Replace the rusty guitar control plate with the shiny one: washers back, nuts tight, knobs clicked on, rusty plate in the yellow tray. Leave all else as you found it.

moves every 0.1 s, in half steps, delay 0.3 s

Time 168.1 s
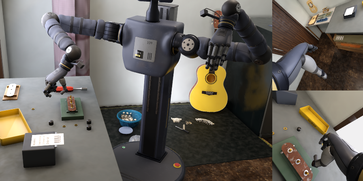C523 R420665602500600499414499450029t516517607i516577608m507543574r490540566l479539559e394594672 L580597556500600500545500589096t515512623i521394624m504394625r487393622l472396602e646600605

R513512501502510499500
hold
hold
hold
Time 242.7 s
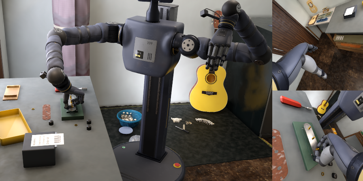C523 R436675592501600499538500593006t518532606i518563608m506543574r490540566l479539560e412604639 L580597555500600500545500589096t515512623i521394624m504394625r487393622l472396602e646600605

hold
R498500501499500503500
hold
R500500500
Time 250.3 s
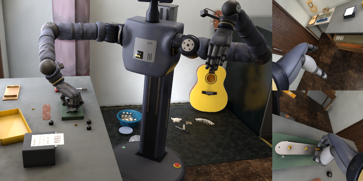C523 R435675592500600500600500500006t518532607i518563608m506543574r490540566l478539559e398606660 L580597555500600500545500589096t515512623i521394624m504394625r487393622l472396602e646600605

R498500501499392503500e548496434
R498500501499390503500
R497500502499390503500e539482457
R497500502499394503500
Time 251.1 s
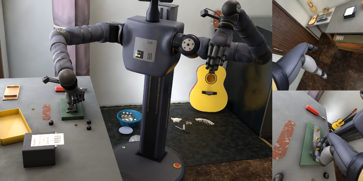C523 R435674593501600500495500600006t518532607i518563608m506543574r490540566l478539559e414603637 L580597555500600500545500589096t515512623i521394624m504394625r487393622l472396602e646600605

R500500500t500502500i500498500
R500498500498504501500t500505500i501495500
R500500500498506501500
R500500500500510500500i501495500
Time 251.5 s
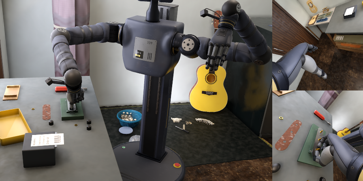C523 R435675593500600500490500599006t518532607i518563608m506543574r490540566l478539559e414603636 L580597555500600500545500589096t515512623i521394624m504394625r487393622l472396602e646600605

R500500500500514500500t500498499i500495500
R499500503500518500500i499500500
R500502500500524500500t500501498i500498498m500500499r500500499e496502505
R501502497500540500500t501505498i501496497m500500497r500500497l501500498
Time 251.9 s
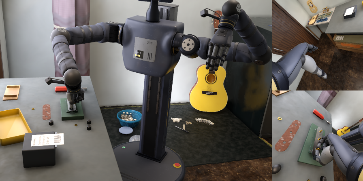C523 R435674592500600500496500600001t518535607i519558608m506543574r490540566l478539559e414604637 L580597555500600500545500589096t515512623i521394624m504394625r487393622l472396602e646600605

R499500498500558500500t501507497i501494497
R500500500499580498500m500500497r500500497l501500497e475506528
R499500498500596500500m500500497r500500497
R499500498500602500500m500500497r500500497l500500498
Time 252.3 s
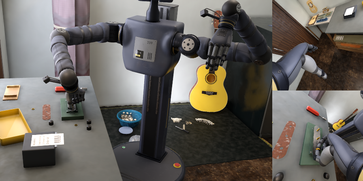C523 R435675593500600500516500599001t518534606i518557607m506543573r490540565l479539559e413604638 L580597556500600500545500589096t515512623i521394624m504394625r487393622l472396602e646601605

R499500498500604500500m500500497r500500497l500500498e449504570
R499500498500606500500e455492578
R497500499498606501500m500500497r500501497l500501498
R497500499497606499500e459488589 Le498500501
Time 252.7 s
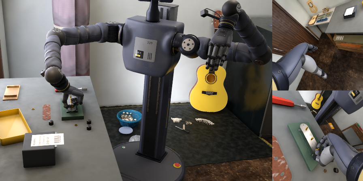C523 R435675592500600500581500558001t518534606i518557608m507544569r490540561l479540556e403607650 L580597556500600500545500589096t515512623i521394624m504394625r487393622l472396602e646601605

R497500499497604499500m500500497r500501498l500501498
R497500499499596498500e476478574
R497500499499588498500m500501498r499501498l500501498
R497500499498578501500e494458539
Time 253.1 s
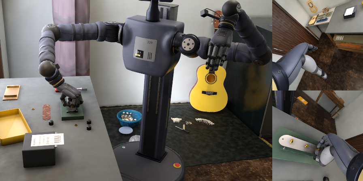C523 R435675592499600501600501491001t518534606i518557608m507544566r490541558l479540554e396605664 L580597556500600500545500589096t515512623i521394624m504394625r487393622l472396602e646601605

R497500499498562501500
R498500501500552500500t500506498m500501499r500502499
R498500501500548500500
R498500501500546500500e506470499
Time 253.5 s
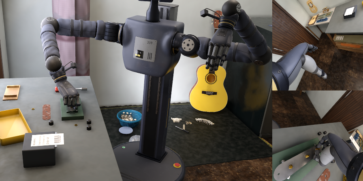C523 R435675592500600500572500430002t518534606i518557608m507544563r490542556l478541552e393598676 L580597556500600500545500589096t515512623i521394624m504394625r487393622l472396602e646601605

R498502501502548499500e499500503
R498502501502552499500
R498502501500552500500
R498502501500554500500
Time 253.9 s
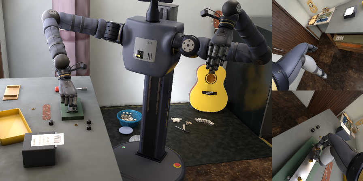C523 R435674592500600500537500407002t518535606i518557608m507545563r490543556l478542551e393590678 L580597555500600500545500589096t515512623i521394624m504394625r487393622l472396602e646601605

R498502501500568500500
R498502501500584500500
R498502501500596500500e518512434
R498502501500602500500
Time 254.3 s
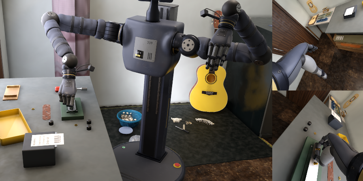C523 R434674592500600501503501400002t518535606i518557608m507545563r490543556l478542551e393593678 L580597556500600500545500589096t515512623i521394624m504394625r487393622l472396602e646601605

R499500503500606500500e535506409
R499502503500606500500
R499502503503606501500
R499502503503606501500e542522428
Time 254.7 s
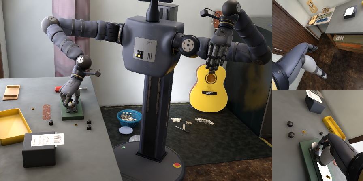C523 R434674592500600500437500422002t518534606i518557608m507545563r490543556l478542551e396597666 L580597556500600500545500589096t515512623i521394624m504394625r487393622l472396602e646601605

R501502502503582501500
R501500502500538500500
R501500502500510500500
hold
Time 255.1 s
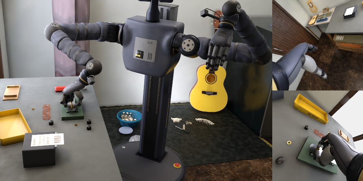C523 R434674593500600500400500499002t517534606i518557608m507545563r490543556l478542551e406602646 L580597555500600500545500589096t515512623i521394624m504394625r487393622l472396602e646600605

hold
R500502500500494500500t500503498i501497498
R500502500500482500500t500499500i500499500
R498502501499452498500t500498500i500502500
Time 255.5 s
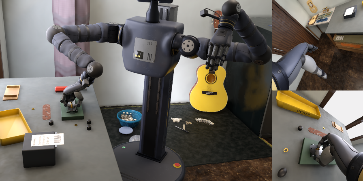C523 R434674593500600500400500509002t517534607i518557608m507545563r490543556l478542551e407602645 L580597555500600500545500589096t515512623i521394624m504394625r487393622l472396602e646600605

R497500499499424498500t500497500i499503500e470478547
R499500498500412500500t500496501i499504500
R499500498500408500500t500498500i499504500m500500501r500499501l500500501
R500500500500408500500t500501500m500499505r500498504l501498503e464488577
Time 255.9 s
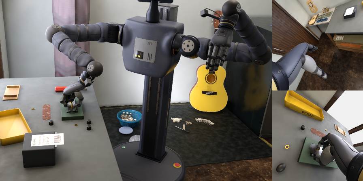C523 R434675593500600500401500483004t517533606i518558608m507545563r490543556l478542551e403600651 L580597555500600500545500589096t515512623i521394624m504394625r487393622l472396602e646600605

R500498500500408500500t500501500i500501500m500498507r500499503l501498505
R502498499499408498500t500501500m500498507r500498506l500499503e473490578
R501500497499410498500m500500506r500500504l500500502
R499500498499412498500m500500505r500500504l500500502
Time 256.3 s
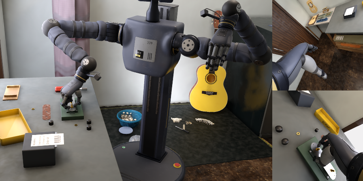C523 R434675592500600501436500423007t517531607i518562608m507545565r490542558l478540553e395597667 L580597556500600500545500589096t515512623i521394624m504394625r487393622l472396602e646601605

R500500500499416498500m500500502r500500503e499468529
R500498500499430498500m500500502l500500502
R499498498499446498500r500500502l500500502
R498500497500454500500r500500502e502490496
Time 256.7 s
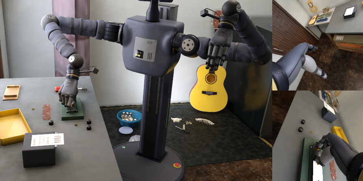C523 R434675592500600501491501400006t517532607i518562608m507544572r490541563l478540556e393596677 L580597556500600500545500589096t515512623i521394624m504394625r487393622l472396602e646601605

R498500497500456500500e496522500
R500500500499470498500
R499500503499488498500l501499501
R500498500
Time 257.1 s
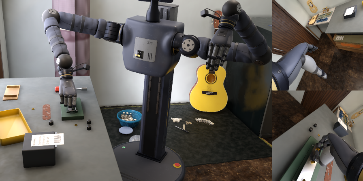C523 R435675592499600500540501408006t518532606i518562608m507543574r490541566l478540559e393591677 L580597555500600500545500589096t515512623i521394624m504394625r487393622l472396602e646601605

hold
Rt500503500i500497500
Rt500505500i501495500
Ri501495500
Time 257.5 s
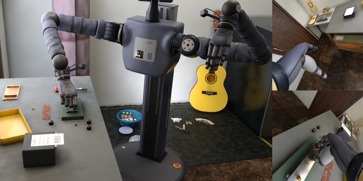C523 R435674592500600500548500412006t518532607i518562608m507543574r490541566l479539560e393593678 L580597556500600500545500589096t515512623i521394624m504394625r487393622l472396602e646601605

Ri501495500
Rt500497500
Rt501504497i501494496m500500499r500500499l500500499
Rt502512492i503487491m500500497r500500497l500500498
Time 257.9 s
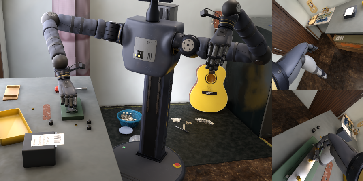C523 R434675592500600500548500412001t517535607i519558608m507543574r490541566l479539560e393593678 L580597556500600500545500589096t515512623i521394624m504394625r487393622l472396602e646601605

Rt503520488i504482486l501500497
Rm500500497r500500497
Rt503521487i505480486m500500497r500500497l501501497
R500500500500504500500m500500497r500500497e498508504
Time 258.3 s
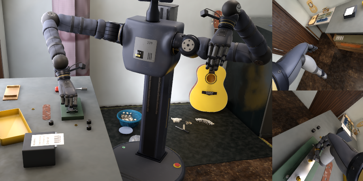C523 R435675592500600500548500412001t517534606i518557608m507544573r490541565l479539559e393593678 L580597555500600500545500589096t515512623i521394624m504394625r487393622l472396602e646601605

R500500500500508500500m500500497r500500497l500500498e497510507
R499502503500512500500m500500497r500500497l500500498e499508503
R499502503500522500500e496512509
R499504503500534500500m500500497r500501497l500501498e497518507
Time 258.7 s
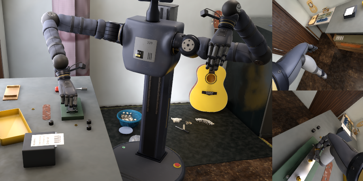C523 R435674592500600500546500411001t517534607i518557609m507544569r490541561l479540555e393594679 L580597556500600500545500589096t515512623i521394624m504394625r487393622l472396602e646601605

R499506503500548500500e495532508
R499506503502558499500
R499508503502566499500m500501498r499501498l500501499
R499506503501572502500
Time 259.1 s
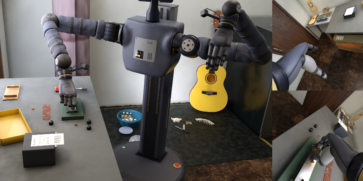C523 R435674592500600500527500404001t517535607i518557609m507544565r490541558l479540553e392598681 L580597556500600500545500589096t515512623i521394624m504394625r487393622l472396602e646601605

R499506503500578500500
R499506503500580500500
R499506503500580500500
R499506503500582500500e524508428
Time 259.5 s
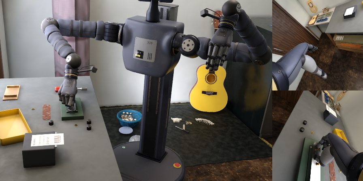C523 R434674592500600500484500401001t517535607i518557609m507544563r490542556l478541552e392602678 L580597556500600500545500589096t515512623i521394624m504394625r487393622l472396602e646601605

R499506503503582501500
R499506503503580501500e532502428
R499506503502556499500
hold
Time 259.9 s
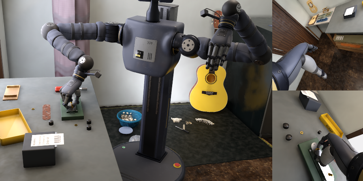C523 R434674592500600499430500428002t516534607i518557609m507545563r490542556l478541551e395605665 L580597556500600500545500589096t515512623i521394624m504394625r487393622l472396602e646601605

hold
hold
R498504504t506518489i504482488r500501500
R498502504t503508496i502492496
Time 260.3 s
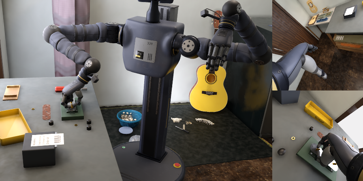C523 R434674592500600499408500461002t514534607i518557609m507545563r490542556l478541551e400605655 L581597555500600500545500589096t515512623i521394624m504394625r487393622l472396602e646600606

R498502504501502502500t500499500i500501500r500499500
Rt500498500i500502500r500499500
R499502503t499496500i499504500
Rt500495500i499505500
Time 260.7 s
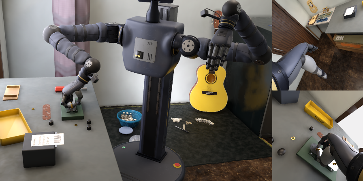C523 R434674592500600500408500461002t514534607i519557609m507545563r490543556l478541551e400605655 L580597555500600500545500589096t515512623i521394624m504394625r487393622l472396602e646600605

Rt502498500i499505499m500499504r500499502l500499503
Rt503500500m500498507r500499506
Rm500498508l501497504
Rt502501500m499500506l501499505
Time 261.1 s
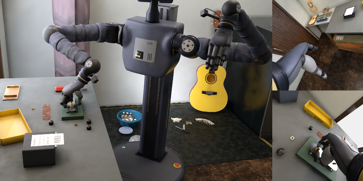C523 R434675593500600500408500461009t514529607i518562609m507544564r490541557l478541552e400605655 L580597556500600500545500589096t515512623i521394624m504394625r487393622l472396602e646600605

R500500500500494500500t501504500i500495500m499501505r500500505l501499505
R500500500500464500500t501505500
R500500500500438500500i501495500e475486551
R498500501500454500500t501501500i501494500
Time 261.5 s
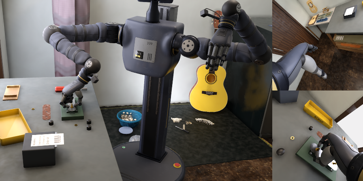C523 R434675592500600500408500461008t517530607i518564608m506543572r490540562l479539557e400605655 L580597556500600500545500589096t515512623i521394624m504394625r487393622l472396602e646600605

Rt500497499i501494499
Ri501494499
R502500499499504498500t500503498i501496497
R503500501499510498500i501496497m500500498r500500498l500501498
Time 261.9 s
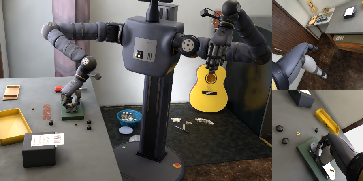C523 R434674593500600500425500434001t518534607i519557609m506543574r490540566l479539560e397603662 L580597556500600500545500589096t515512623i521394624m504394625r487393622l472396602e646600605

R502502503500514500500t501506498i501495496m500500497r500500497
R501504502500522500500t501506498i501493496l500500498
R501504502500530500500i501492496m500500497r500500497l500500498
R501504502502536499500t501507497i501491495r500501498
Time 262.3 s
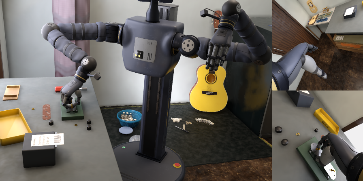C523 R434675592500600499422500438002t517534606i519556608m506544573r490540565l479539559e397604662 L580597556500600500545500589096t515512623i521394624m504394625r487393622l472396602e646600605

R499504503502540499500m500500498r500501498l500501498e520502464
R499506503501544502500t503508496i501490494
R499506503501546502500
R499506506502530499500t505510495i502488494m500500499r500500499
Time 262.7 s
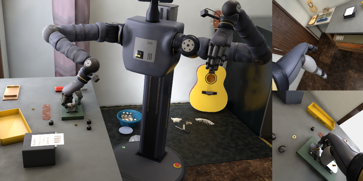C523 R434674592501600499408500461002t515534607i519557609m506544570r490541562l478540556e400605655 L580597556500600500545500589096t515512623i521394624m504394625r487393622l472396602e646601605

R499504506502512499500
R499504506t504511494i502487493m500500498l501500499
Rt503512493r500500499
Rt502510495i499490494l500500499
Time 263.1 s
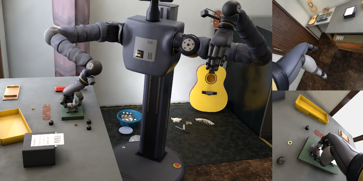C523 R434675592500600500402500481002t516533607i520557609m506544569r490541561l478540555e403606651 L580597555500600500545500589096t515512623i521394624m504394625r487393622l472396602e646601605

R500502504t502503498i501496498m500500501l499500500
R499500506t501499500i502500500r500500501
Rt501497500i503501500r500500501l500500501
Rt500496501i501503500
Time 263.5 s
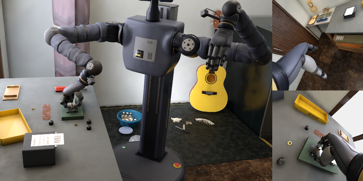C523 R434675592500600500402500482002t515533607i518557609m506544567r490541560l478540554e403606650 L580597555500600500545500589096t515512623i521394624m504394625r487393622l472396602e646601605

Rt500495500i500506500
Rt500499500i498506500m500500503r500500502l500500502
Rm500500504l501499503
Rt501502499i498501499m500500505r500500503
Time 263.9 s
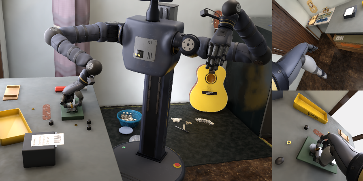C523 R434675593500600500402500482006t517530607i521559609m506544568r490541561l478540555e403606651 L580597556500600500545500589096t515512623i521394624m504394625r487393622l472396602e646601605

Ri498500499l501499503
Rr500500502
R500496500t500499500i499501500r500500502
R500480500
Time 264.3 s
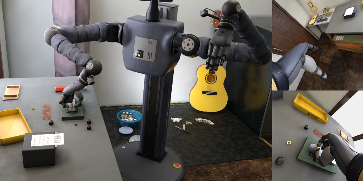C523 R434675593500600500402500482009t517530607i519563608m506543573r490541563l479539558e403606651 L580597556500600500545500589096t515512623i521394624m504394625r487393622l472396602e646601605

R502468499500494500500r500499501
R506478487500472500500
R509494473500446500500
R511502465500426500500e483486530
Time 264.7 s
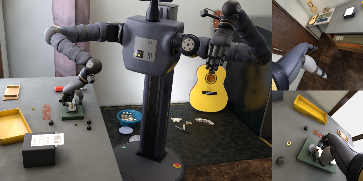C523 R434672592500600500402500482010t517529606i518564608m506544574r490541565l479539560e403606651 L580597555500600500545500589096t515512623i521394624m504394625r487393622l472396602e646601605

R513504461500412500500e482486535
R514504463500406500500e481492541
R514502463499406498500e478494544
R513504464499406498500e485496536
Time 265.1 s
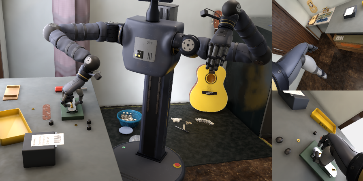C523 R437670586500600501419501441010t517529606i518564608m506544574r490540566l479539560e401603654 L580597555500600500545500589096t515512623i521394624m504394625r487393622l472396602e646601605

R513504464497408499500e488494526
R511504469499418498500e498482508
R509506473499430498500e506478491
R507506474499436498500e508494483
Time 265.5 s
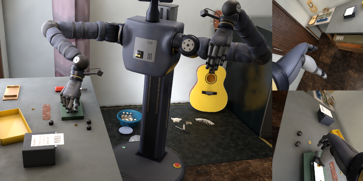C523 R440671578499600501479501402010t517529606i518564608m506544574r490540566l479539560e397601662 L580597556500600500545500589096t515512623i521394624m504394625r487393622l472396602e646601605

R507508474499440498500
R507512477497442499500e506538480
R508514479497444499500e504566483
R505516485500448500500e509566480
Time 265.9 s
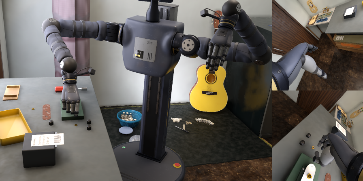C523 R442673571500600501537501407010t517529606i518564608m506544574r490540566l479539560e398599660 L580597556500600500545500589096t515512623i521394624m504394625r487393622l472396602e646601605

R504518491500456500500
R504514495500472500500
R500508500500488500500
hold
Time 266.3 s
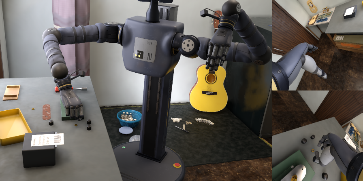C523 R443676567500600500569500428010t517529606i518564608m506544574r490540566l479539560e400611656 L580597555500600500545500589096t515512623i521394624m504394625r487393622l472396602e646600605

hold
hold
hold
hold
